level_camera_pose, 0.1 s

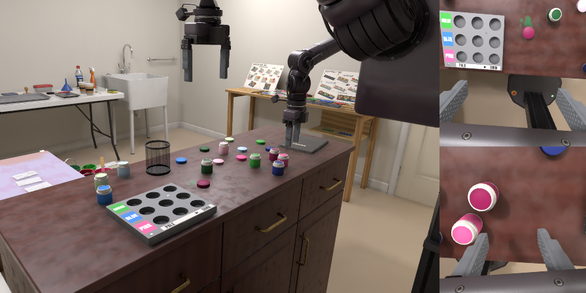R 278 346 1120, 0 100 0, 57 0 82, 60. L -30 87 813, 0 100 0, 70 0 71, 110. Base. Camera 429, 1 32 95, 100 -3 0
R570587530500600500557500582060 L493522453500600500570500571110 B500500500

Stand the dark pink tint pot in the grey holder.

R568586530
